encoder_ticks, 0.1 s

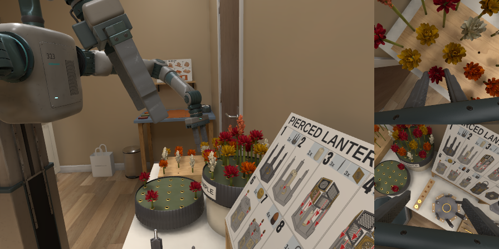R joints 103 79 -84 125 -85 83 -158, 515 -390 418, 34 16 -93, 43 -90 0, 128. L joints 84 53 -113 103 76 -53 14, 599 310 92, 16 -13 -98, -65 -76 0, 38. Torso joints 843. Base. Camera 613 -780 475, -8 97 -23, 100 7 -5
3223,2942,1096,3472,1080,2998,252,128,3006,2656,767,3223,2914,1448,2207,38,843,0,0,2048

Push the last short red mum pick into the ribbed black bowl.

3223,2942,1096,3472,1080,2998,252,128,3007,2657,767,3225,2912,1448,2209,34,843,0,0,2048
